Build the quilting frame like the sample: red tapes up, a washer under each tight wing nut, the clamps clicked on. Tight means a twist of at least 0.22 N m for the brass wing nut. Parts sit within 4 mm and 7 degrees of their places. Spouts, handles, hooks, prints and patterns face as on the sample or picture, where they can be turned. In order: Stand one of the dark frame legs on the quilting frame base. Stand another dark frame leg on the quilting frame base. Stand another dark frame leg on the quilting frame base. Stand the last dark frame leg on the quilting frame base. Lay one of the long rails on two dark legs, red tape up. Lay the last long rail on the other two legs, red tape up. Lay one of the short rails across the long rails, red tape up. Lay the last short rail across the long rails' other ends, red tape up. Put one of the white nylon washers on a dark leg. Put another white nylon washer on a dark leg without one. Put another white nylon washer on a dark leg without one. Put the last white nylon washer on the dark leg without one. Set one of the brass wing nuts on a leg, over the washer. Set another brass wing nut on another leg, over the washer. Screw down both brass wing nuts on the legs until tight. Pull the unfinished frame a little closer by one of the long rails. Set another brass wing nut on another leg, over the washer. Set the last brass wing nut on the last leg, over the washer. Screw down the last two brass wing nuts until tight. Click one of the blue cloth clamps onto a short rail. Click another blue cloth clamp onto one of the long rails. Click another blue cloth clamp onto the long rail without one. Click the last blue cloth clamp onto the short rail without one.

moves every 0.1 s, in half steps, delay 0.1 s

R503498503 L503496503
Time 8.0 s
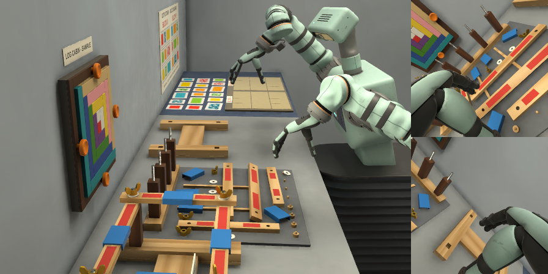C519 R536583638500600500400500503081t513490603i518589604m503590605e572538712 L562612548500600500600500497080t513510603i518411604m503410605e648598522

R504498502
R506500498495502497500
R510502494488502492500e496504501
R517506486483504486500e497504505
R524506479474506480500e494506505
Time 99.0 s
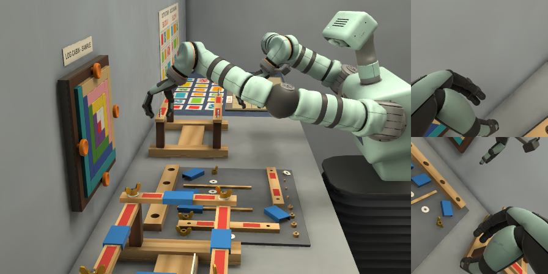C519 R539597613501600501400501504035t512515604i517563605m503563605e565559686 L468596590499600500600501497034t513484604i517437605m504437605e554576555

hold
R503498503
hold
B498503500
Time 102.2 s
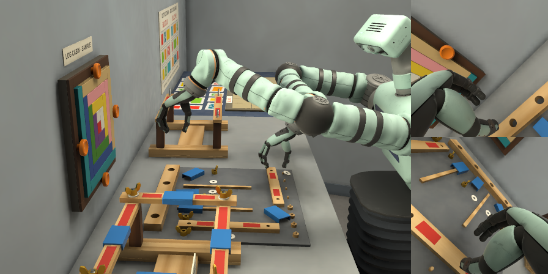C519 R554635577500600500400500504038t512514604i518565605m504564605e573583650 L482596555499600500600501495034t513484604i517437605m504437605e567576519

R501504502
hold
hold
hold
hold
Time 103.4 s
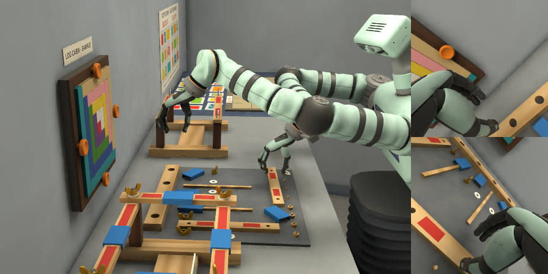C519 R553636577500600500400500504038t512514604i518565605m504564605e573584650 L482596555499600500600501495034t513484604i517437605m504437605e567576519

R504548499
R504548499
R503538500
R501520502
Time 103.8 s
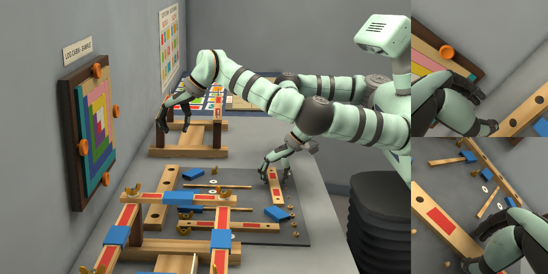C519 R553647576500600500400500504038t512514604i518565605m504565605e572591649 L482596555499600500600501495034t513484604i517437605m504437605e567576519

hold
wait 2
Rt500503500i500498500m500498500
Rt500505500i500495500m500493500
Rm500491500
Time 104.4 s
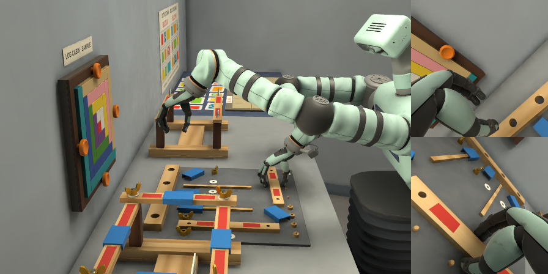C519 R553648577500600500400500504036t512515604i517564605m504564605e572592649 L482596555499600500600501495034t513484604i517437605m504437605e567576519

Rt500504500i500495500m500496500
Rt500504500i500495500m500501500
Rt500499500
R503498500t500503500i500498500m500498500
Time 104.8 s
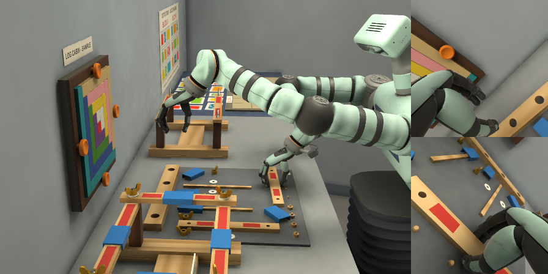C519 R553647577500600500400500504028t512518605i517559605m504560605e572592649 L482596555499600500600501495034t513484604i517437605m504437605e567576519

Rt501510498i500494498m500495499
Rt502518495i500491497m500493498
Ri500491497
R503492500t502518495i500490497m500493498
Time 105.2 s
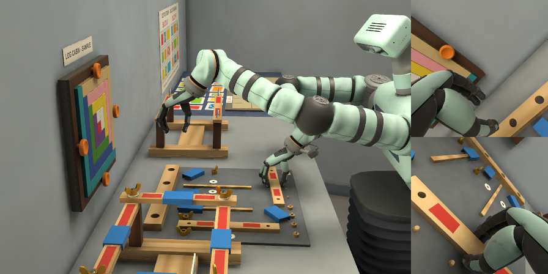C519 R553648576500600500400500504025t513520604i518557605m504558605e572592649 L482596555499600500600501495034t513484604i517437605m504437605e567576519

R503474500500496500500i499489497 L506492500
R503452503500490500500 L506488500
R503434503500480500500 L504486502
R503422503500472500500e503484531 L504484502
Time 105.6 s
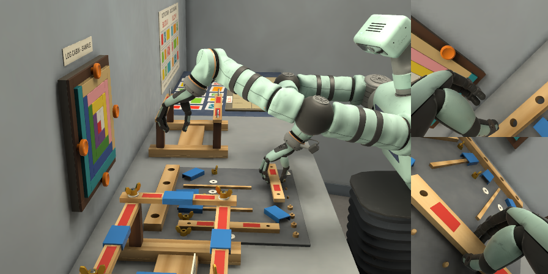C519 R553641576500600500400500498025t513520604i517557605m504558605e573587652 L482595555499600500600501495034t513484604i517437605m504437605e567575520

R498416510500468500500 L504482502
R493420517500466500500 L504484502
R487424527498464501500 L506482500
R482432540500464500500 L506480500
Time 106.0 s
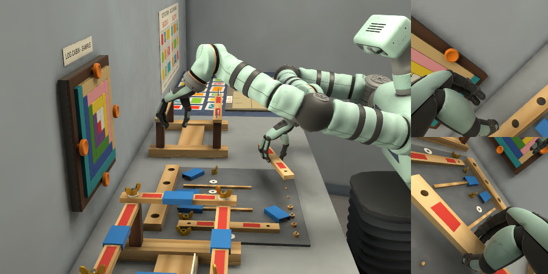C519 R552623579500600500404500473025t513520604i517557605m504558605e575584662 L482592555499600500600501495034t513484604i517437605m504437605e567574521

R475444551500466500500t500517495 L504480502
R472456559500466500500 L504480502
R469466564500466500500 L506478500
R466474567500466500500 L506478500
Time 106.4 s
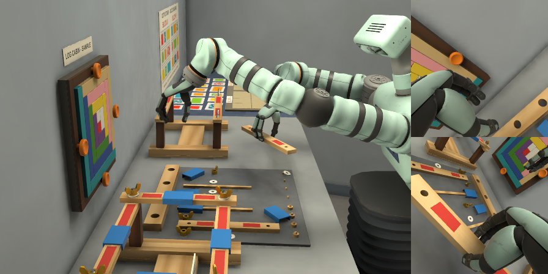C519 R546612591500600499414500448025t513520604i517557605m504558605e579587676 L482588555499600500600501495034t513484604i517437605m504437605e568571523

R464478568501466502500 L506478500
R464480568501466502500 L506480498
R464480568500466500500e514530528 L506482498
R464480568500464500500 L506482498
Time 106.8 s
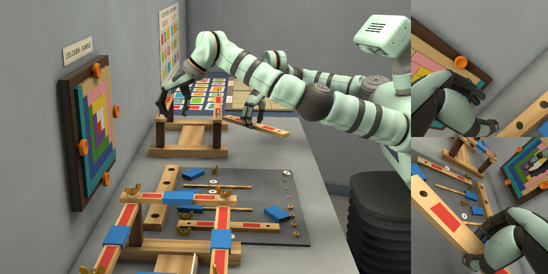C519 R537608606500600499431499428025t512520604i517557605m504558605e583592686 L482584555499600500600501495034t513484604i517437605m504437605e568569526

R466480567501464502500 L504484499
R466478567501466502500 L506484500
R467478569501466502500 L507484499
R466480567501466502500 L507484496
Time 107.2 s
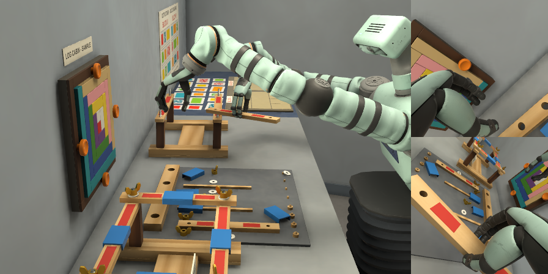C519 R529604622500600499453499412025t512520604i517557605m504558605e585594688 L482581555499600500600501495034t513484604i517437605m504437605e569567530

R466478567501466502500 L506486498
R466478567503466500500 L507488499
R464480566503466500500 L509490498
R467480560501468502500 L507490496
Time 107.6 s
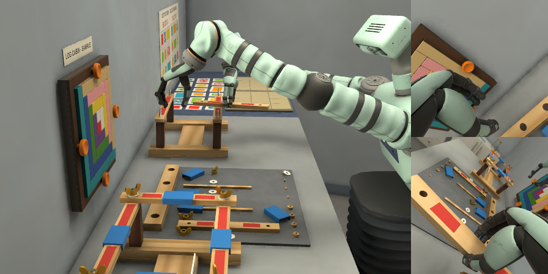C519 R520600637500600499478499402025t512520604i517557605m504558605e582589683 L482578555499600500600501495034t513484604i517437605m504437605e570565533

R474482549501474502500 L507490496
R482486537503480500500 L509492498
R493490519 L510496499
R501494504504498502500
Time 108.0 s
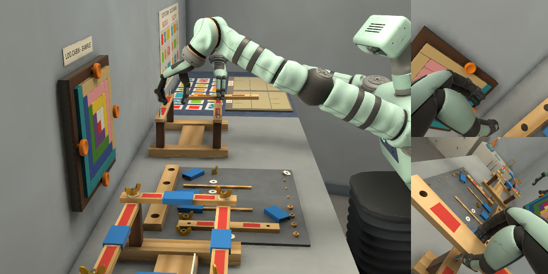C519 R514597648501600498496498400025t512520604i517557605m504558605e579582674 L481577555499600500600501495034t513484604i517437605m504437605e571563537

hold
hold
hold
hold
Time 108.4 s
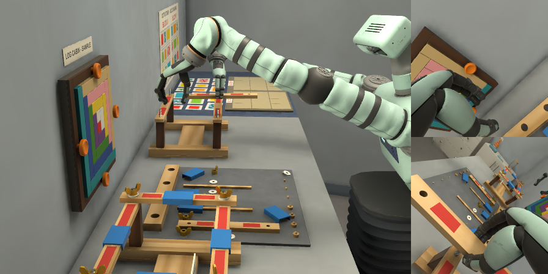C519 R514597648500600499496499400025t512520604i517557605m504558605e579582674 L481576555499600500600501495034t513484604i517437605m504437605e571563537

R507496496
R509496495
R507498496
R506498498
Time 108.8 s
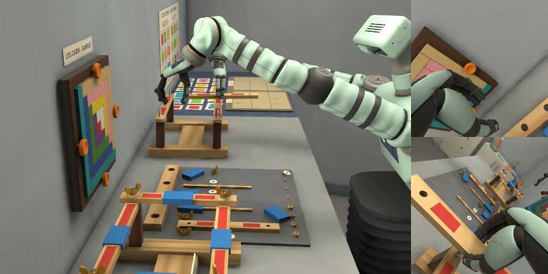C519 R514597648500600500496500400025t512520604i517557605m504558605e579582675 L481576555499600500600501495034t513484604i517437605m504437605e571563537

hold
hold
R503496492 L527498498
R505496485 L547498496
R504496478 L560502487
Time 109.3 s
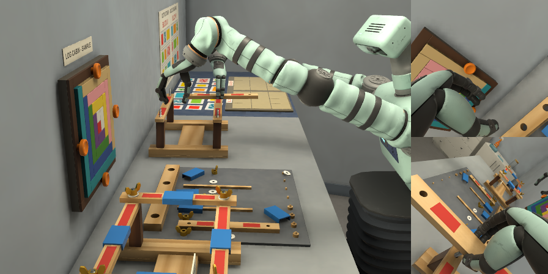C519 R514597647500600499496499400025t512520604i517557605m504558605e579582675 L484576556499600499600501495034t513484604i517437605m504437605e569566524

R505496475 L581498490
R505496472498500501500 L597498493e521506408
R503496473 L597498493
R504498478500500503500 L587498493502500496500
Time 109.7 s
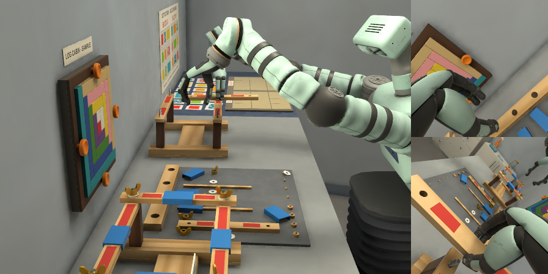C519 R514597641500600499496499400025t512520604i517557605m504558605e578583673 L502577553498600500600502495034t513484604i517437605m504437605e574568503

R503498482 L570498495
R502498485 L550498496
L527498498
L510498499500500497500
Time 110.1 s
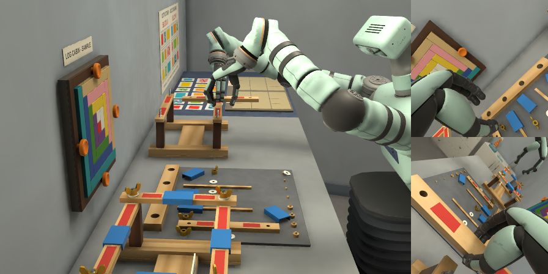C519 R514597637499600499496499400025t512520604i517557605m504558605e577584672 L515577552499600500600501495034t513484604i517437605m504437605e578566496

hold
hold
hold
hold
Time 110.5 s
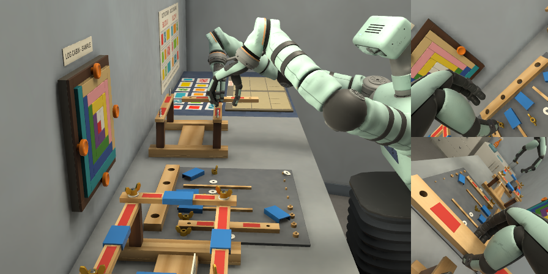C519 R514597637499600499496499400025t512520604i517557605m504558605e577584672 L515577552500600500600500495034t513484604i517437605m504437605e578566496

R504496502
L503496500
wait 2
B502500500
B510498500
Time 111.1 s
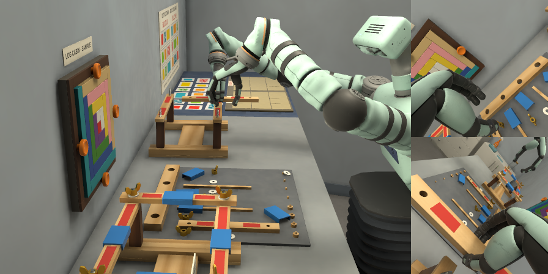C519 R514597637499600499496499400025t512520604i517557605m504558605e577584672 L515577552500600500600500495034t513484604i517437605m504437605e578566496

B523494500
B535491501
B542490501
B544489500
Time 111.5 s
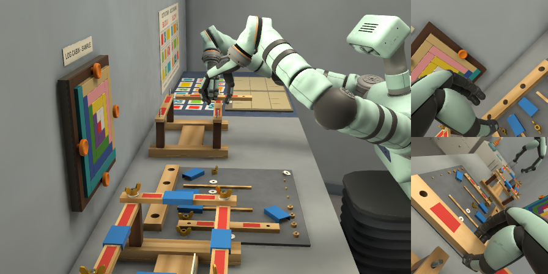C519 R503597640499600499497499400025t512520604i517557605m504558605e563584675 L504577555500600500600500496034t513484604i517437605m504437605e564567501

B540490500
B531492500
B519495500
hold
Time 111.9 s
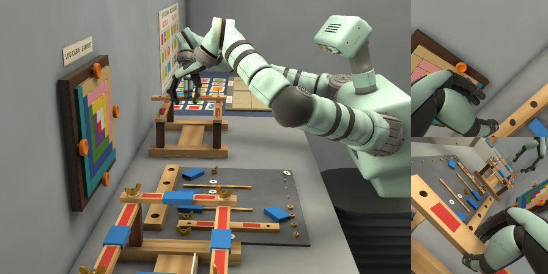C519 R486597646499600499497499400025t512520604i517557605m504558605e550584682 L487578561500600500600500496034t513484604i517437605m504437605e551566505

hold
hold
hold
hold
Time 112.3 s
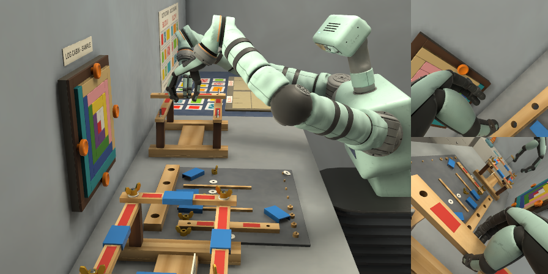C519 R487596646498600499497499400025t512520604i517557605m504558605e550584681 L489576561499600500600501496034t513484604i517437605m504437605e551566505

hold
hold
hold
hold
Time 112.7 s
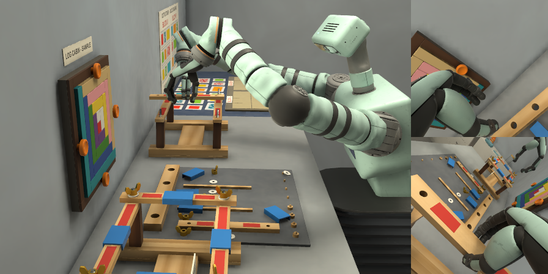C519 R486597646499600499497499400025t512520604i517557605m504558605e550584681 L487577561500600500600500496034t513484604i517437605m504437605e551566505

hold
R507506496
R513512494
R513516497t500516496i501490498m500492498
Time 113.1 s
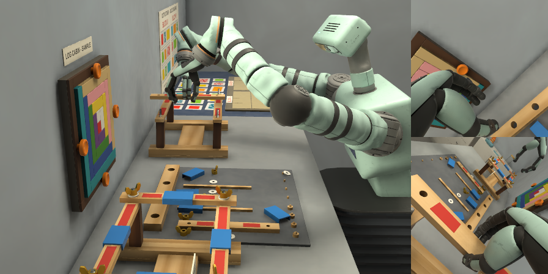C519 R487598645499600499497499400025t512520604i517557605m504558605e550586683 L487577561500600500600500496034t513484604i517437605m504437605e550566505

R509516498
R506510500
hold
hold
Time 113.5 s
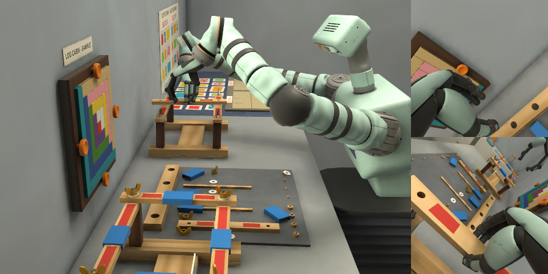C519 R488601645499600499497499400025t512520604i518557605m504557605e550588685 L488577561500600500600500496034t513484604i517437605m504437605e551566505

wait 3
R503496500
Rt502517496m500492497
hold
hold
R502506499500504500500
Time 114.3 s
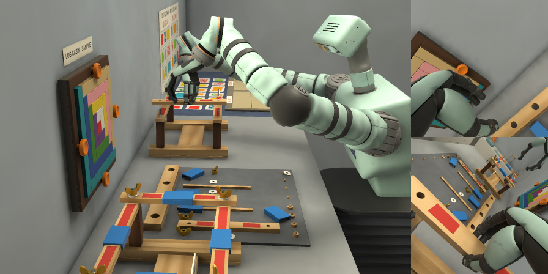C519 R488601645499600499497499400025t512519604i518557605m503557605e550588684 L487577561500600500600500496034t513484604i517437605m504437605e550566505

R500514497498510501500
R502508499
hold
hold
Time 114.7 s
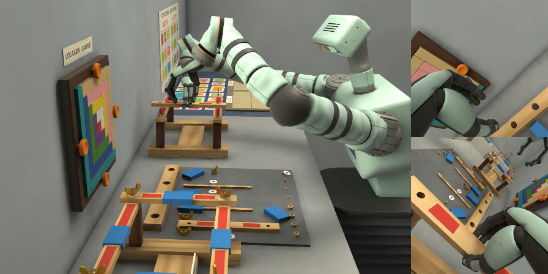C519 R487604645498600499492499400025t512519604i518557605m503557605e551590686 L487577561500600500600500496034t513484604i517437605m504437605e550566505

hold
R504502502502498499500
R504508502
R503508500
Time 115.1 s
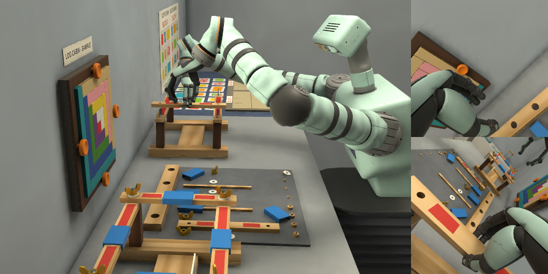C519 R487605645499600499493499400025t512519604i518557605m503557605e551591686 L488577561500600500600500496034t513484604i517437605m504437605e551566505

R503506500
R504506499
R504508499
Rt503518495i499491497
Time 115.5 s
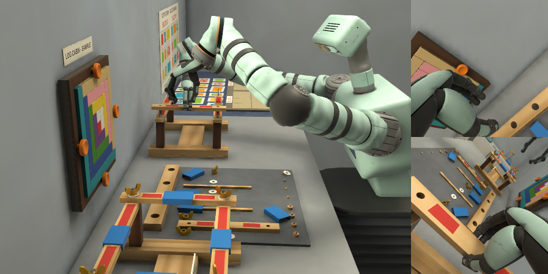C519 R487607645499600499493499400025t512519604i518557605m503557605e551592686 L488577561500600500600500496034t513484604i517437605m504437605e550566505

hold
hold
hold
R503496500
R500496500
